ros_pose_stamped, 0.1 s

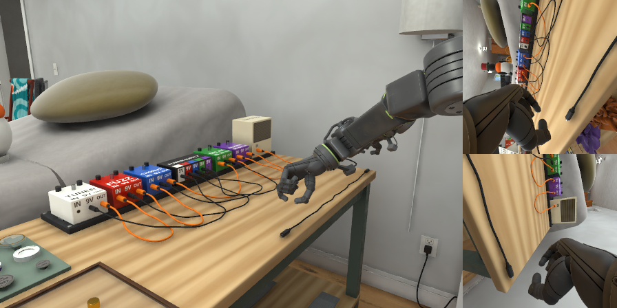R 567 -185 836, 7 -64 -77, 99 10 1, 7, tips 15 25 90, 15 53 92, 5 37 62, -8 34 56, -18 32 50. L 571 385 836, -3 64 -77, -100 -4 0, 7, tips 14 -25 90, 15 -53 92, 5 -36 62, -8 -34 55, -18 -33 50. Base. Camera 236 1040 1135, 59 -77 -25, -79 -61 -1
right_pose: {position: {x: 0.5670, y: -0.1851, z: 0.8360}, orientation: {x: 0.631, y: 0.696, z: -0.227, w: 0.256}}
right_gripper: {position: 0.0073}
right_thumb: {thumb_x: 0.0147, thumb_y: 0.0251, thumb_z: 0.0901}
right_index: {index_x: 0.0146, index_y: 0.0535, index_z: 0.0917}
right_middle: {middle_x: 0.0051, middle_y: 0.0366, middle_z: 0.0620}
right_ring: {ring_x: -0.0083, ring_y: 0.0336, ring_z: 0.0558}
right_little: {little_x: -0.0178, little_y: 0.0324, little_z: 0.0500}
left_pose: {position: {x: 0.5714, y: 0.3853, z: 0.8361}, orientation: {x: -0.679, y: 0.651, z: 0.244, w: 0.235}}
left_gripper: {position: 0.0069}
left_thumb: {thumb_x: 0.0142, thumb_y: -0.0254, thumb_z: 0.0905}
left_index: {index_x: 0.0147, index_y: -0.0534, index_z: 0.0917}
left_middle: {middle_x: 0.0055, middle_y: -0.0364, middle_z: 0.0622}
left_ring: {ring_x: -0.0079, ring_y: -0.0338, ring_z: 0.0553}
left_little: {little_x: -0.0180, little_y: -0.0333, little_z: 0.0496}
base: {forward: 0.0000, left: 0.0000, turn_left: 0.000}

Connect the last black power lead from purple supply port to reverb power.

right_pose: {position: {x: 0.5681, y: -0.1855, z: 0.8300}, orientation: {x: 0.634, y: 0.694, z: -0.229, w: 0.254}}
right_thumb: {thumb_x: 0.0149, thumb_y: 0.0256, thumb_z: 0.0899}
right_index: {index_x: 0.0145, index_y: 0.0531, index_z: 0.0912}
right_middle: {middle_x: 0.0047, middle_y: 0.0370, middle_z: 0.0622}
right_ring: {ring_x: -0.0083, ring_y: 0.0335, ring_z: 0.0558}
right_little: {little_x: -0.0173, little_y: 0.0326, little_z: 0.0495}
left_pose: {position: {x: 0.5727, y: 0.3847, z: 0.8300}, orientation: {x: -0.677, y: 0.653, z: 0.244, w: 0.235}}
left_gripper: {position: 0.0070}
left_thumb: {thumb_x: 0.0143, thumb_y: -0.0257, thumb_z: 0.0909}
left_index: {index_x: 0.0149, index_y: -0.0531, index_z: 0.0915}
left_middle: {middle_x: 0.0054, middle_y: -0.0365, middle_z: 0.0624}
left_ring: {ring_x: -0.0079, ring_y: -0.0338, ring_z: 0.0554}
left_little: {little_x: -0.0179, little_y: -0.0333, little_z: 0.0496}
base: {forward: 0.0002, left: 0.0000, turn_left: 0.000}
